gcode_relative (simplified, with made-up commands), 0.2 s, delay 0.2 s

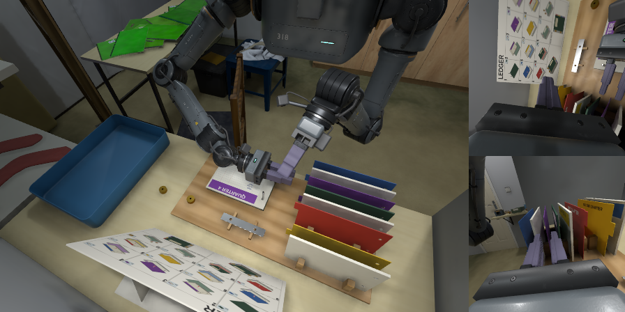R 413 77 123, 0 100 0, 100 0 0, 19. L 495 79 260, 72 -25 -65, -67 0 -74, 0. Base. Camera 817 141 704, -55 -33 -77, -43 90 -7

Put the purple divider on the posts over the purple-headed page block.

T1 G91 G1 X-0.1 Y7.6 Z-0.2
T2 G91 G1 X0.0 Y0.0 Z0.0 A0.0 B0.0 C0.0 S0.1
